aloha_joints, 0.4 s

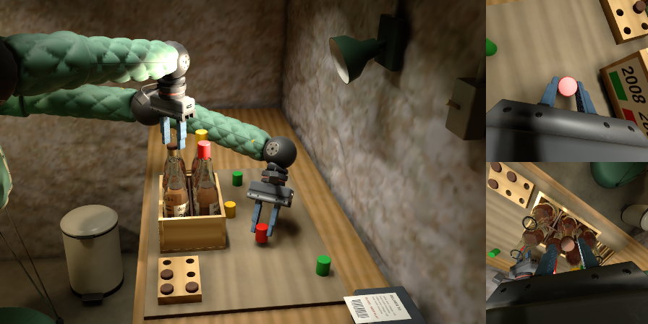R joints -38 134 50 116 121 -78 14, 658 -233 268, 0 0 -100, -66 75 0, 41. L joints 87 -8 -88 46 -62 78 -73, 868 -354 56, -32 -47 -82, -83 56 0, 32. Torso joints 522. Camera 582 -1369 756, 20 88 -43, 98 -21 3
[1.515, -0.141, -1.529, 0.802, -1.074, 1.367, -1.283, 0.29, -0.668, 2.339, 0.881, 2.030, 2.106, -1.363, 0.241, 0.38, 0.522]

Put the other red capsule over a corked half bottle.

[1.595, -0.069, -1.489, 0.949, -1.050, 1.396, -1.173, 0.28, -0.601, 2.223, 0.841, 2.056, 2.085, -1.432, 0.178, 0.38, 0.521]
